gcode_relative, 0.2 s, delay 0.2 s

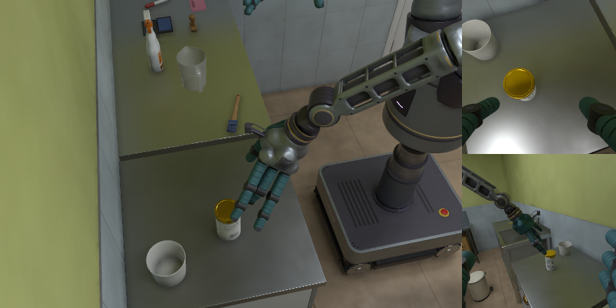R 600 -154 480, 42 90 -7, 90 -43 -10, 202, tips 0 -119 232, 37 116 235, 0 116 235, -37 116 235. L 820 336 236, 50 -14 -86, -32 -95 -3, 129, tips 0 80 232, 37 -164 207, 0 -77 235, -37 -164 207. Camera 999 1108 1321, -10 -62 -78, -98 20 -3

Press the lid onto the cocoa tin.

T1 G91 G1 X-0.1 Y-0.5 Z0.5
T2 G91 G1 X-8.0 Y-3.7 Z3.4 A-1.1 B-2.3 C0.3 S129.6
